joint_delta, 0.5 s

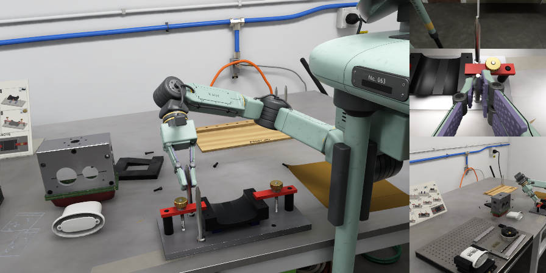R joints -10 93 -70 99 -42 90 -62, 316 425 115, -71 1 -71, 1 100 0, 11. Torso joints 615. Base. Camera -461 563 516, 91 -22 -35, -25 -97 -6

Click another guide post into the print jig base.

R501494494502496496496489 B500500500
